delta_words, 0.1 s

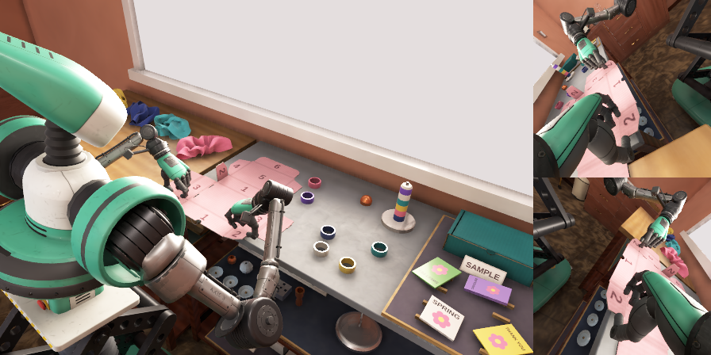R -69 778 861, -4 100 4, -78 -5 62, 23, tips 16 20 108, 16 74 110, 6 43 74, -10 40 66, -21 39 59. L -293 778 1042, 5 100 -3, -79 6 61, 24, tips 17 -20 108, 16 -75 110, 6 -44 74, -10 -40 66, -21 -39 59. Base. Camera 1590, 0 56 83, 100 0 0

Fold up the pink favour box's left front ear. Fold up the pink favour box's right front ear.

R left 8 up 14 away 5 tipaway 1 tipleft 1 close 17t500511496i501496498m500500500r500500500l500500500 L right 6 up 14 near 7 tipnear 1 tipright 1 close 17t499492496i501504497m500500500r500499500l501500499 B500500500
